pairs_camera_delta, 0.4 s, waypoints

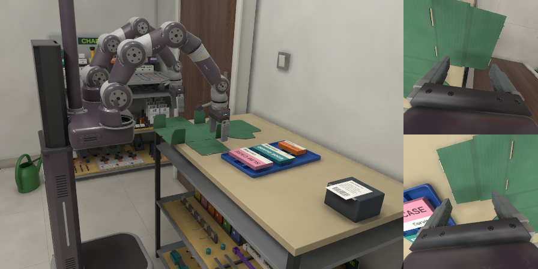R 72 -2 1423, -1 90 43, -45 -39 80, 90. L -130 -143 1787, 6 95 31, -45 -25 86, 89. Base. Camera 544, 4 -94 -34

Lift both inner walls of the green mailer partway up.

R: position x=-16 y=+43 z=-16 rotation rx=-2.2 ry=-1.3 rz=+3.2 | L: position x=-34 y=+29 z=+17 rotation rx=-1.1 ry=-1.2 rz=+3.8 | base forward=+0 left=+0 turn_left=+0.0
